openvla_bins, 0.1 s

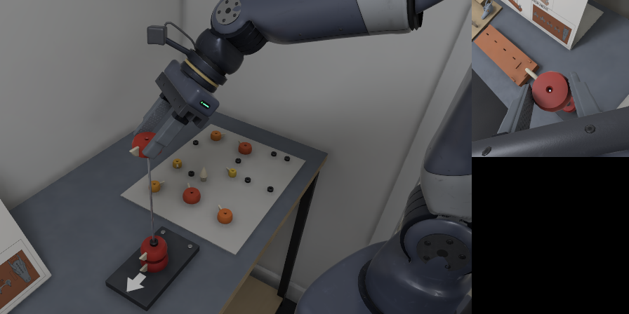R -136 -25 608, -65 74 19, -43 -56 71, 43. Base. Camera 661, 8 -80 -60

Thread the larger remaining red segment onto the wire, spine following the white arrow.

127 138 136 128 128 128 77 128 128 128
